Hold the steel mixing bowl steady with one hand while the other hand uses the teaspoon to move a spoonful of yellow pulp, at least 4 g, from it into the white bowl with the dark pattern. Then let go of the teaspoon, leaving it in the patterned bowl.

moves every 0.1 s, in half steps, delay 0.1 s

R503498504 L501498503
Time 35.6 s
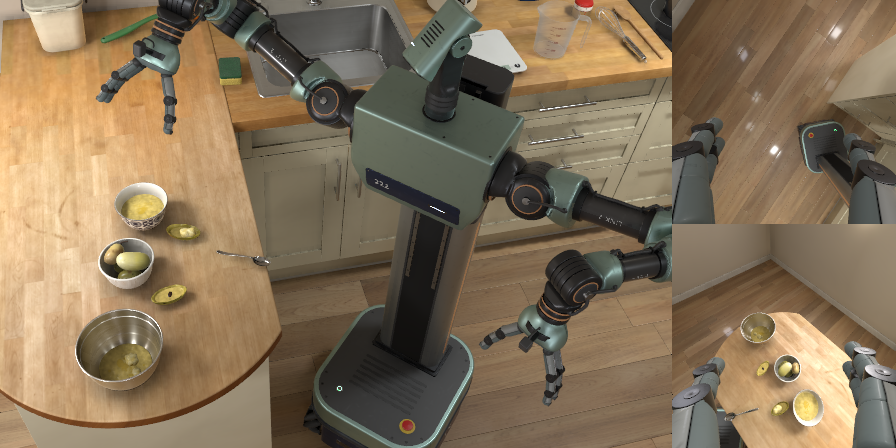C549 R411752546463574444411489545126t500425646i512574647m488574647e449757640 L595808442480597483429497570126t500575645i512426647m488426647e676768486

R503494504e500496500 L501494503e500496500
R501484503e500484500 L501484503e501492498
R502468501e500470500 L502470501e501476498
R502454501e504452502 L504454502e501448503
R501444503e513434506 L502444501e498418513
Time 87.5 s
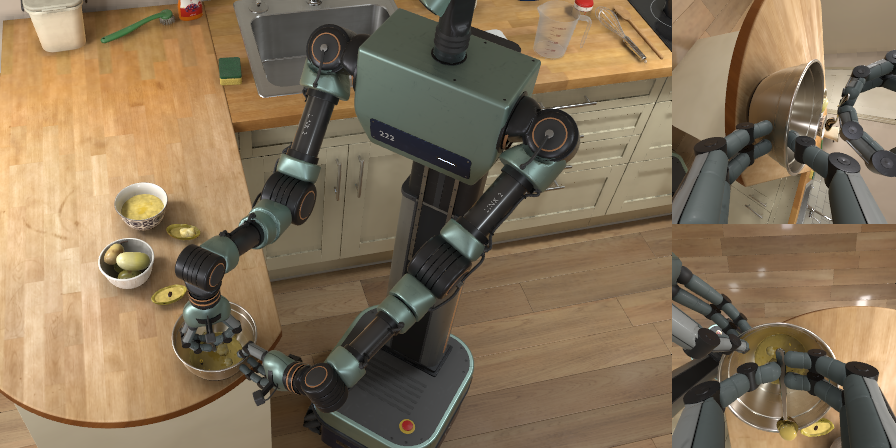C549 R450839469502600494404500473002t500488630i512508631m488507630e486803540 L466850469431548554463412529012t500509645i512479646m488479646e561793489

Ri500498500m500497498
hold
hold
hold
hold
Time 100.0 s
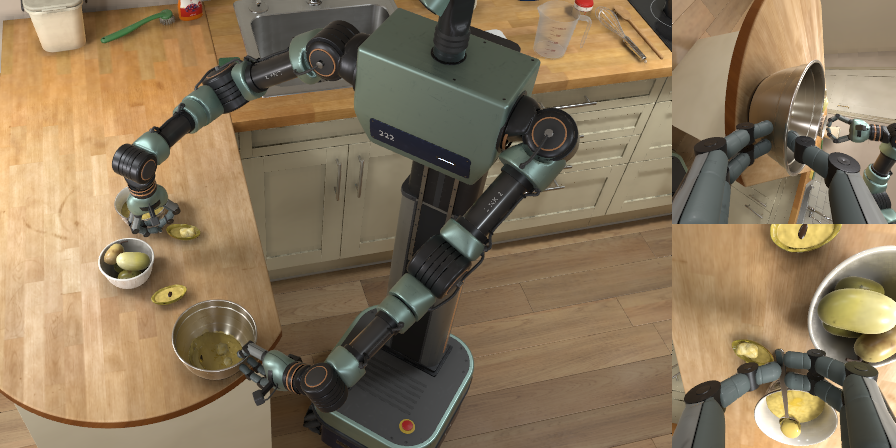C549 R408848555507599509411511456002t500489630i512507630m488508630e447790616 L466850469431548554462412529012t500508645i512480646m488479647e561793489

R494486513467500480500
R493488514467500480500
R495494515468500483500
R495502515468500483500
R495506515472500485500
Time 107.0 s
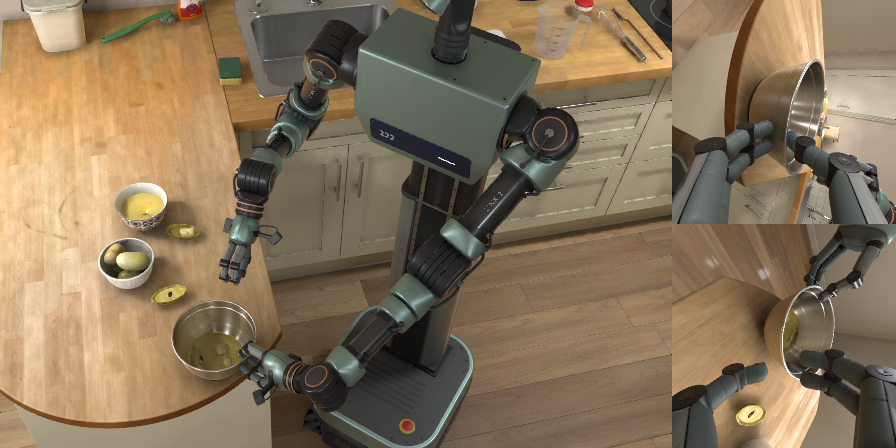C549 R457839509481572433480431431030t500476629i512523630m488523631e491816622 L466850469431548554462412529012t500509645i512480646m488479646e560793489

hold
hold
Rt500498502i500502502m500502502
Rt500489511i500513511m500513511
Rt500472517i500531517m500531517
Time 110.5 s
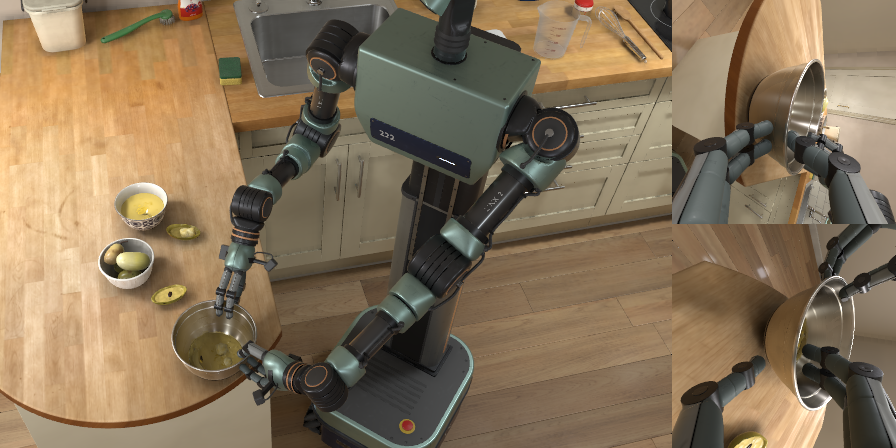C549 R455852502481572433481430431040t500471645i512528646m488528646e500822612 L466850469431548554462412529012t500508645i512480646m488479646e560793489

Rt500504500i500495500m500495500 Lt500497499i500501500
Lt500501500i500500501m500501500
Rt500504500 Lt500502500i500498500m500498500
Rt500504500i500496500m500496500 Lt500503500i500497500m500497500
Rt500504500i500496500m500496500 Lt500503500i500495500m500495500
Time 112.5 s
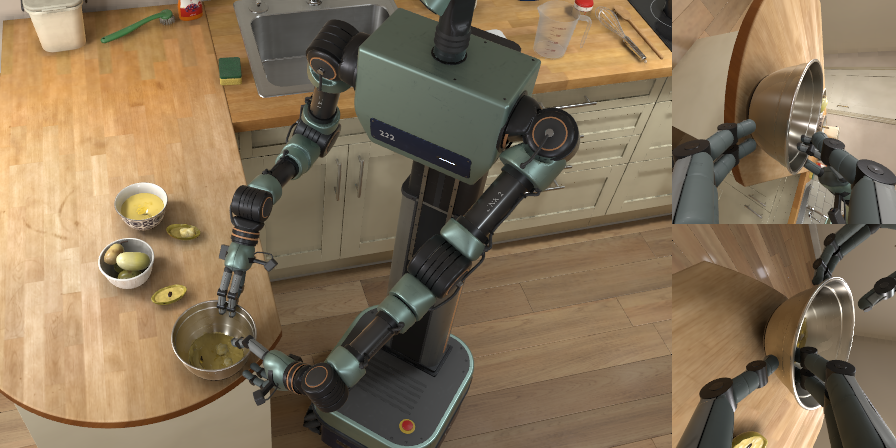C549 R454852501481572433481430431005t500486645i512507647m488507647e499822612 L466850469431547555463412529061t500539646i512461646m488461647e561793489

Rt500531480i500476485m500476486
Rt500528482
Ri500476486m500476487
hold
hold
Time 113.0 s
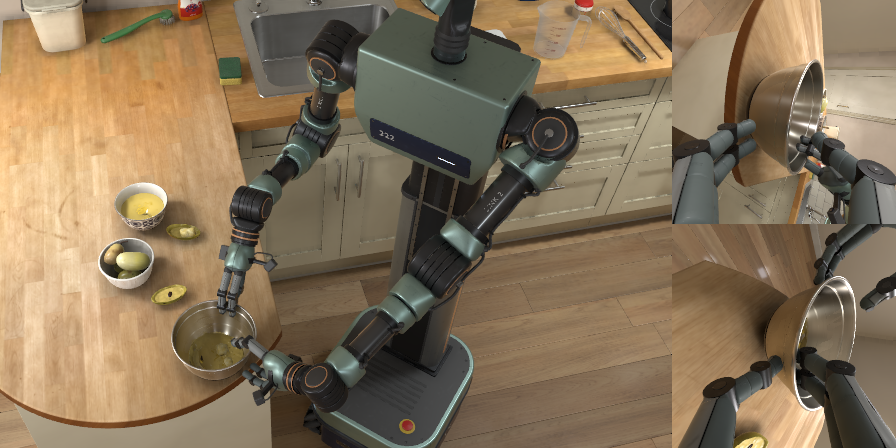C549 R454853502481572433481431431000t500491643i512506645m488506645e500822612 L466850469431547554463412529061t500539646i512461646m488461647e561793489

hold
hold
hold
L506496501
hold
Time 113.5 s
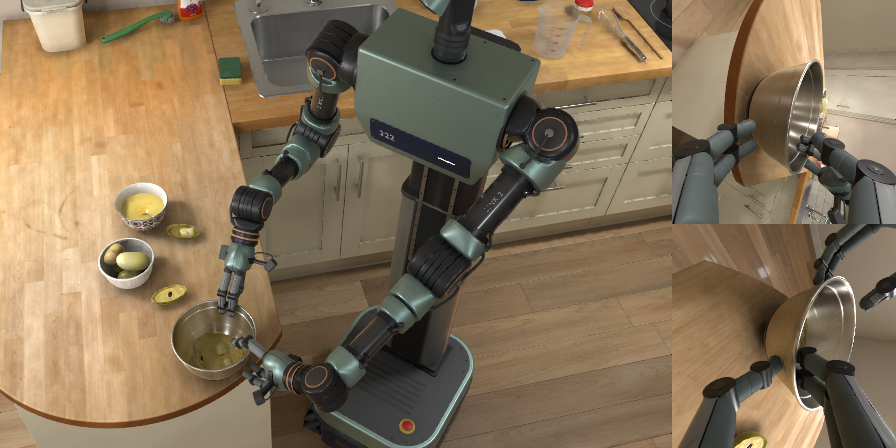C549 R454853501481572433481431431000t500491643i512506645m488506645e500822612 L466850469431547555463412529061t500539646i512461646m488461647e561793489

L506496501
L507494499
L511490496
L518486491
L524480487
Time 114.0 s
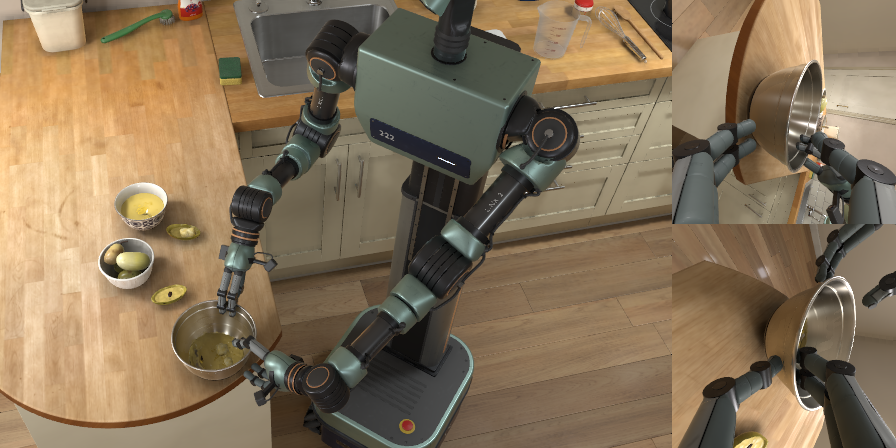C549 R454853501481572433481431431000t500491643i512506645m488506645e500822612 L467849468431547555463412529061t500539646i512461646m488461647e561794489

L530476483
L531472481
L534464479
L535458477
L538454476
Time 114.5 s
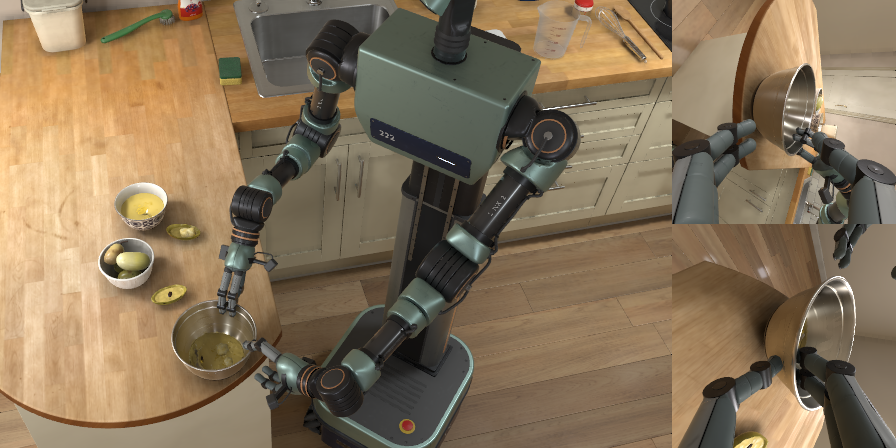C549 R454853502481572433481431431000t500491643i512506645m488506645e500822612 L474843463431547554463412529061t500539646i512461646m488461647e566799490

L536454475
L535458477
L528466482
L521474488
L512484493
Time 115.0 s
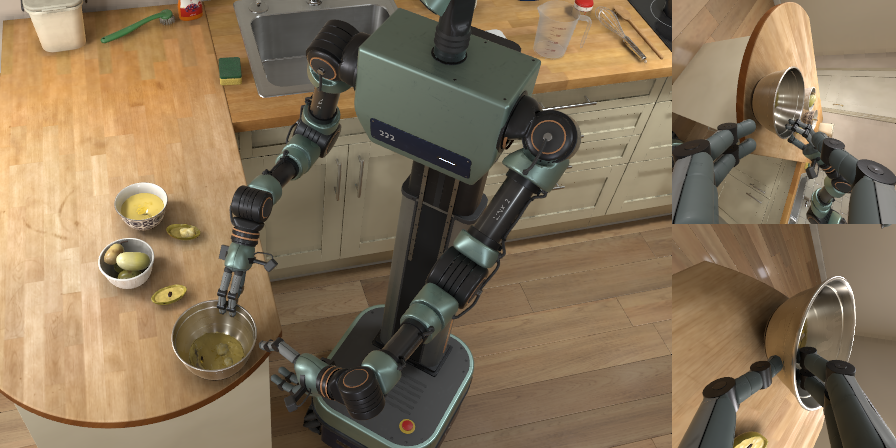C549 R455853501481572433481431430000t500491643i512506645m488506645e500822612 L482832457431547554463412529061t500539646i512461646m488461647e571802489

hold
hold
hold
hold
hold
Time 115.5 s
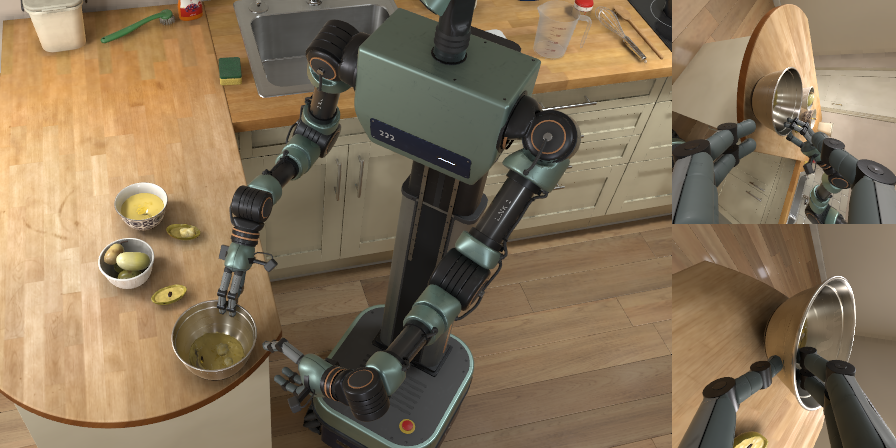C549 R454853501481572433481431431000t500491643i512506645m488506645e500822612 L484830455431547554463412529061t500539646i512461646m488461647e571801488

L502498501
R503496504
hold
L504498502
hold
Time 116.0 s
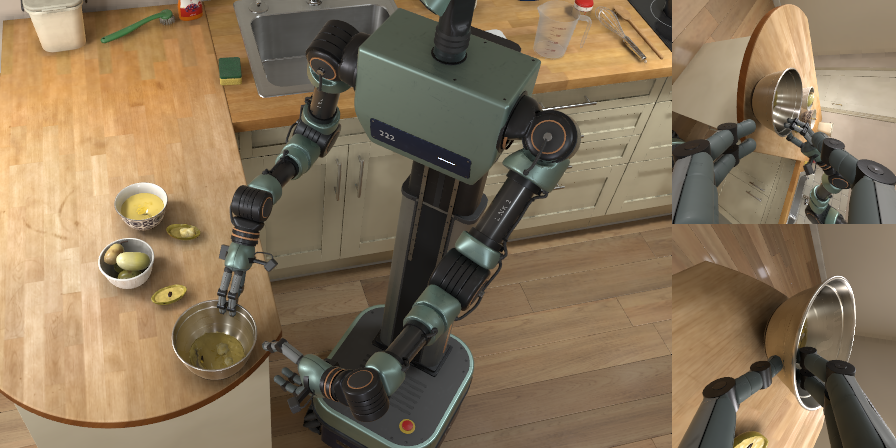C549 R455853502481572433481431430000t500491643i512506645m488506645e499821612 L483830455431547555463412529061t500539646i512461646m488461647e571801488

R502496501
R502490501t500526485m500476486
R502482501
R494472499
R481464498
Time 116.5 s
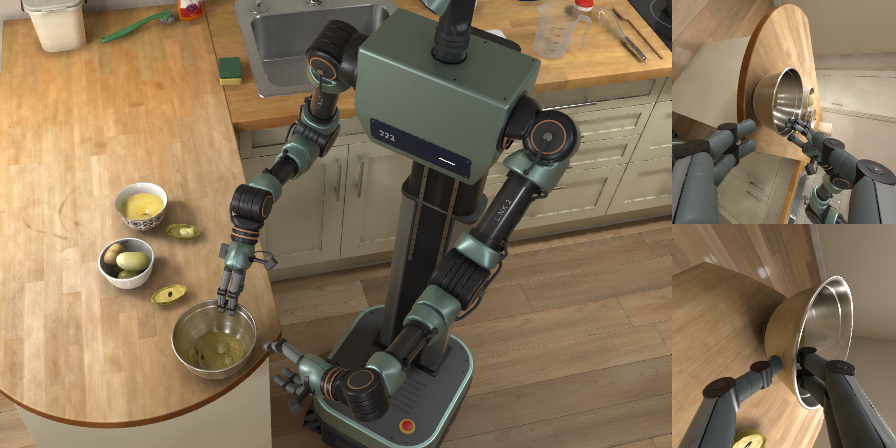C549 R454851502481572433481431430000t500490643i512506646m488506646e499821612 L484830455431547555463412529061t500539646i512461646m488461647e571801488

R461462495
R438468491496500500500
R421480489
R413488488
R411492487i500475485m500475484
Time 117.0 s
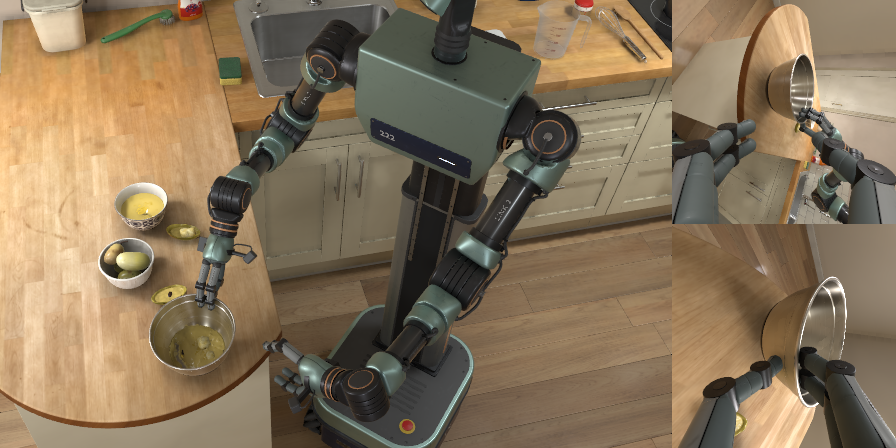C549 R441844499481572433480430431000t500491643i512506646m488506646e481817612 L484830455431547554463412529061t500539646i512461646m488461647e571801488

R411494487
R415498489
R415500489
R425510491
R437520492
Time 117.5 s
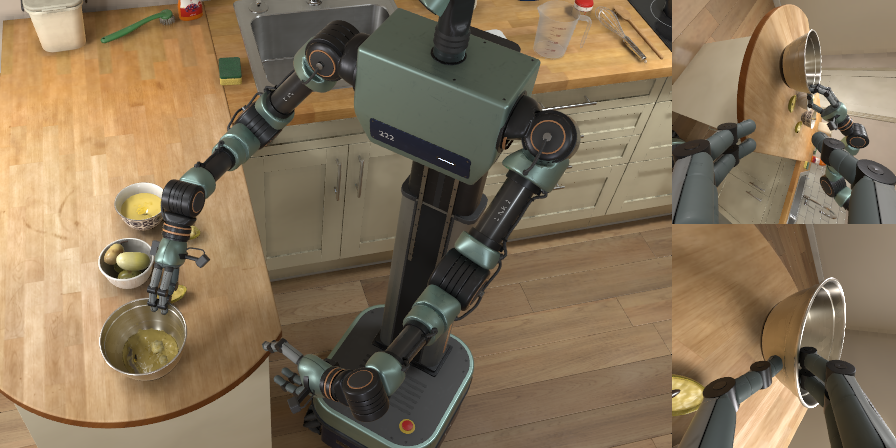C549 R417844496482572433480430431000t500491643i512506646m488506646e465811606 L483830455431547554463412529061t500539646i512461646m488461647e571801488

R462526495
R484526497
R500520500
R504510502
hold
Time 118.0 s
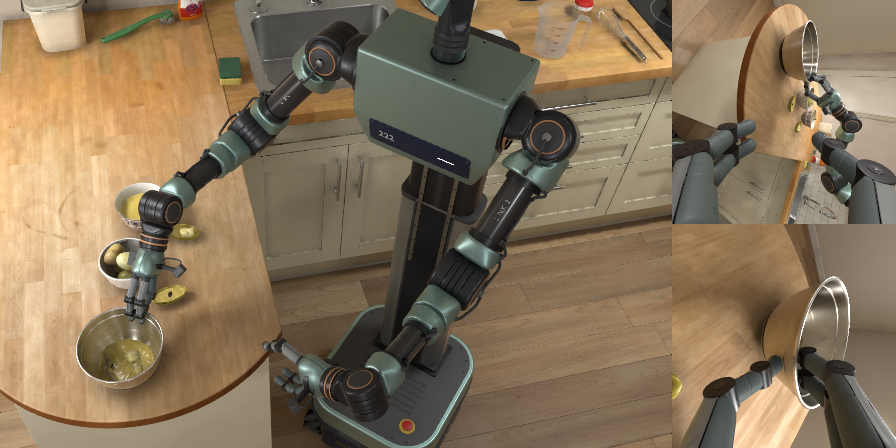C549 R407851494481571433480430431000t500491643i512506646m488506646e463811600 L483830455431547554463412529061t500539646i512461646m488461647e571802488

hold
hold
hold
R504498500500500500500t500524487i500478487m500477487
Rt500511495i500489495m500489495
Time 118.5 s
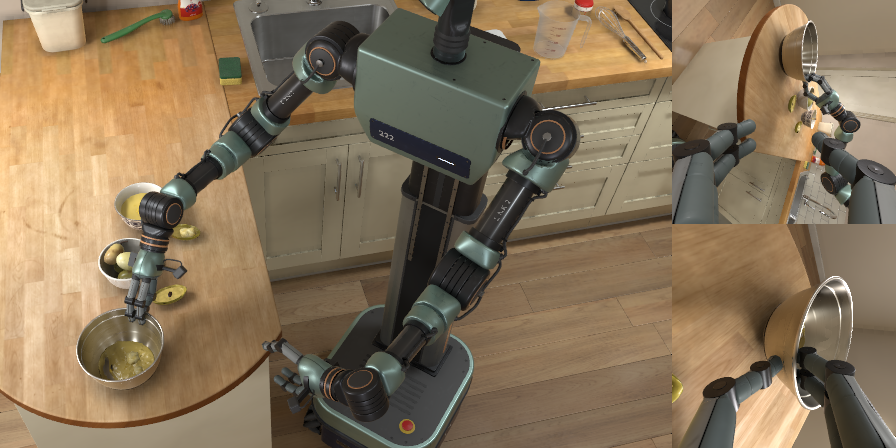C549 R407852494481571433480430431000t500491643i512506646m488506645e463811600 L483830455431547554463412529061t500539646i512461646m488461647e571801488

R502496501t500499500i500501500m500501500
Rt500499500i500502500m500502500
Rt500498500i500503500m500503500
Rt500497500i500503500m500503500
Rt500489500i500513500m500512500
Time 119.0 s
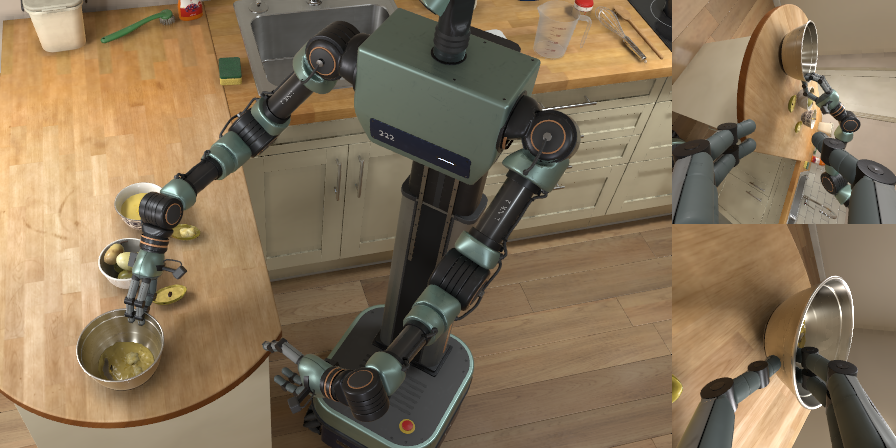C549 R407852494481572433480430431004t500488644i512508646m488508646e463811600 L483830455431547554463412529061t500539646i512461646m488461647e571801488

Rt500478500i500520500m500520500
Rt500474501i500526500m500526500
R504498502t500483501
Rt500493500m500512500
Rt500499500i500505500
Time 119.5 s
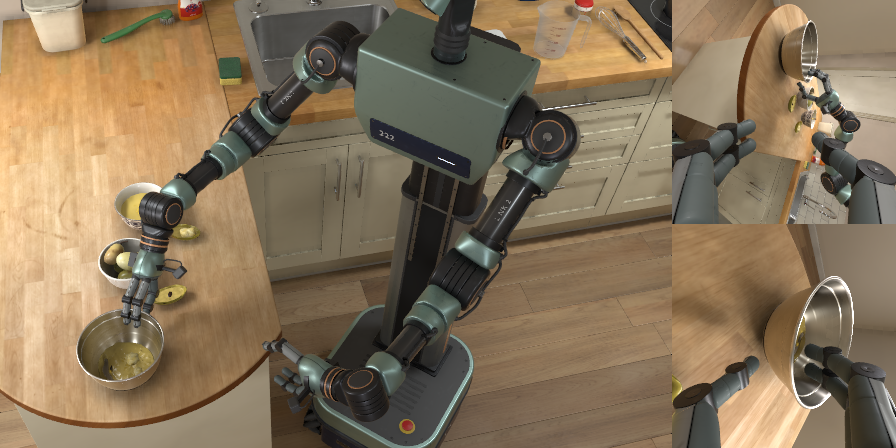C549 R407852494481571433480430431054t500462645i512533647m488533646e463811600 L484830455431547554463412529061t500539646i512461646m488461647e571801488

hold
hold
hold
hold
hold
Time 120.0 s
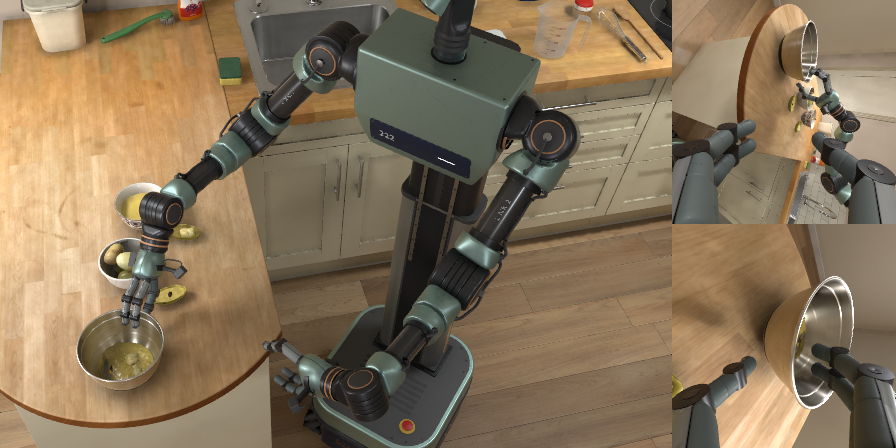C549 R407852494481571433480430431060t500461645i512538646m488538646e463811600 L483830455431547554463412529061t500539646i512461646m488461647e571801488

hold
R504496502
hold
hold
hold
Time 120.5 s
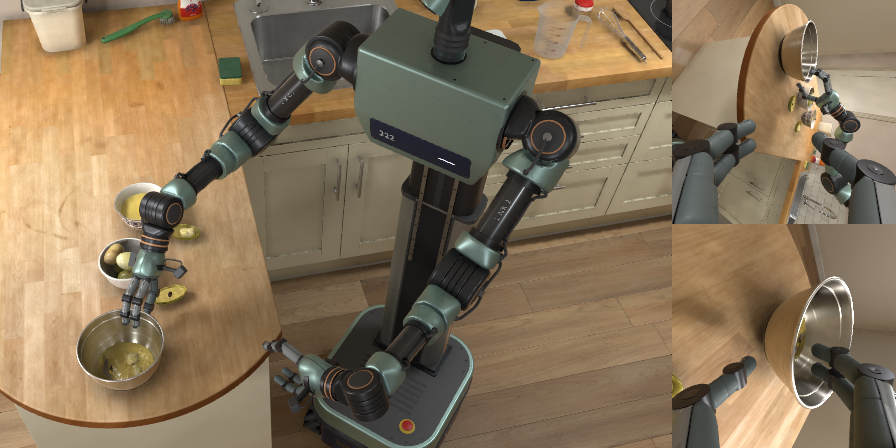C549 R407852494481571433480430431060t500461645i512538646m488538646e463811600 L483830455431547554463412529061t500539646i512461646m488461647e571801488

hold
R503494504
R504490506
R506482512
R508474517
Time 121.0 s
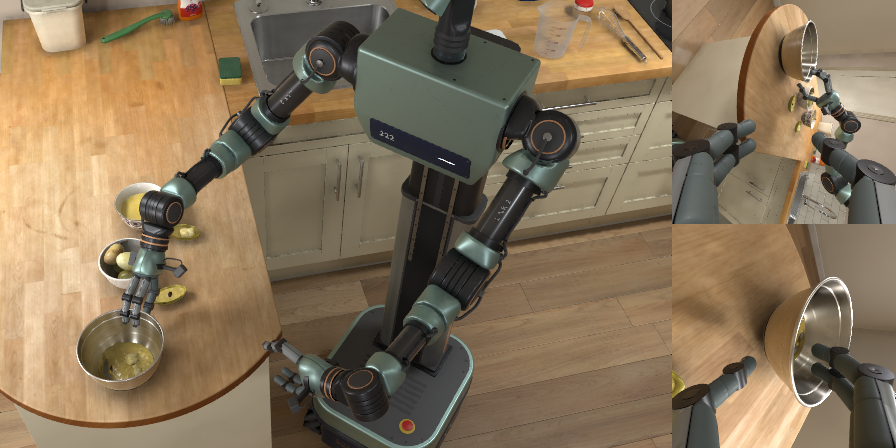C549 R407851495481571433480430431060t500461645i512538646m488538646e463810601 L483830455431547554463412529061t500539646i512461646m488461647e571801488

R508466521
R509462524
R510458527
R511450529
R511442532
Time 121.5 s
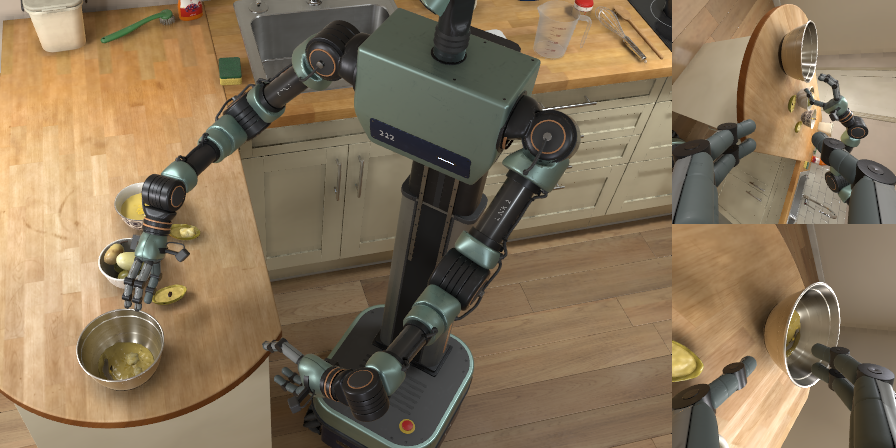C549 R409843500481571433480430431060t500461645i512538646m488538646e459805609 L483830455431547555463412529061t500539646i512461646m488461647e571801488

R513440533
R511450529
R508464519
R506480510
R505490504
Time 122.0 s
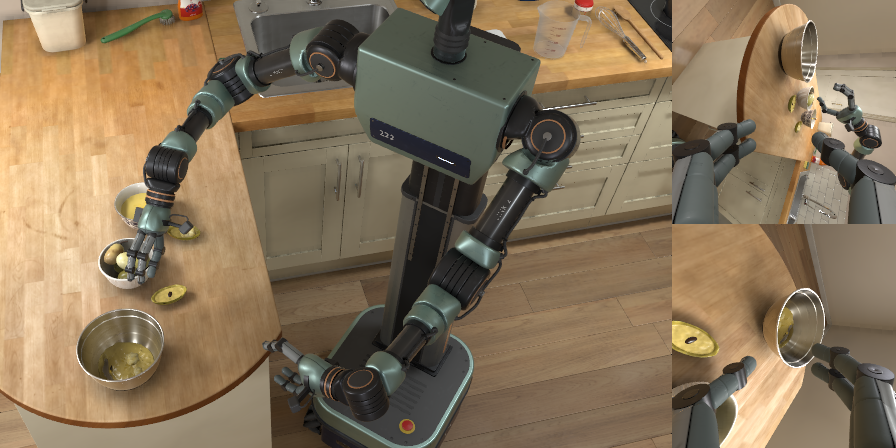C549 R411830508481571433480430431060t500461645i512538646m488538646e449790622 L484830455431547555463412529061t500539646i512461646m488461647e571801488

hold
hold
hold
hold
hold
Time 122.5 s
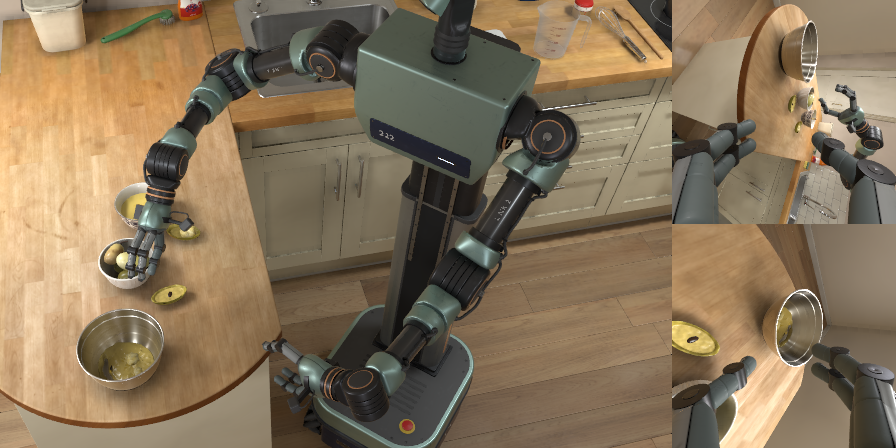C549 R411830508481571433480430431060t500461645i512538646m488538646e449788623 L483830455431547554463412529061t500539646i512461646m488461647e571801488

hold
hold
hold
hold
hold
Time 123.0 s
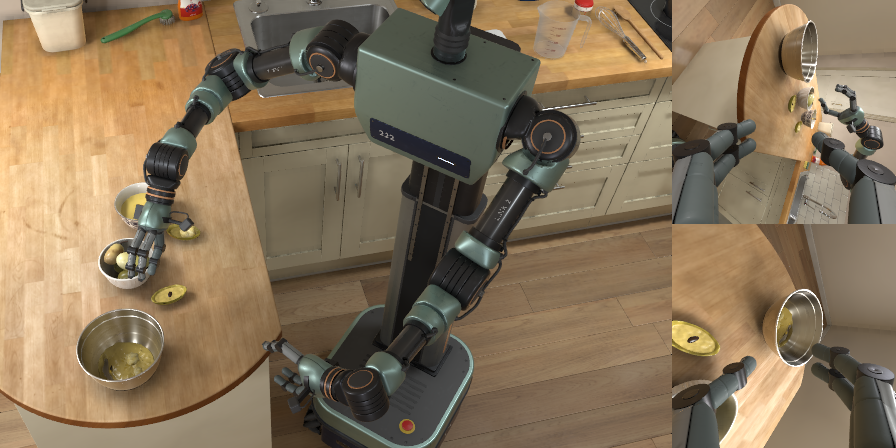C549 R411830508481571433480430431060t500461645i512538646m488538646e449788623 L483830455431547554463412529061t500539646i512461646m488461647e571801488

hold
hold
hold
hold
hold
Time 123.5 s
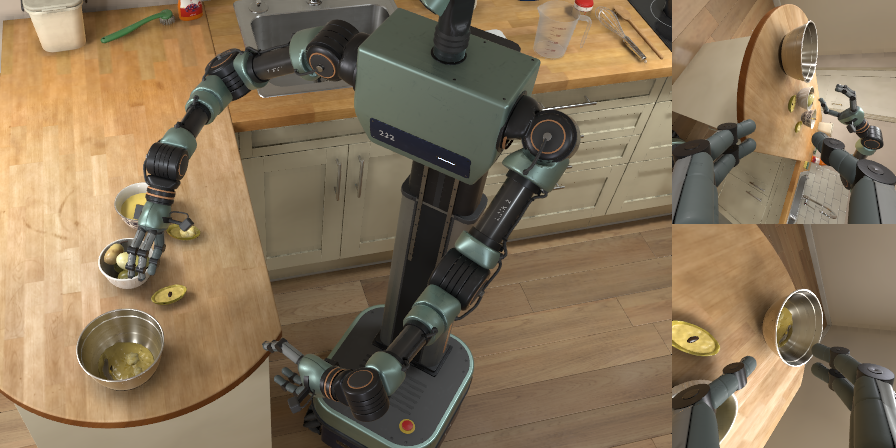C549 R411830508481571433480430431060t500461645i512538646m488538646e449788623 L483830455431547554463412529061t500539646i512461646m488461647e571801488

done
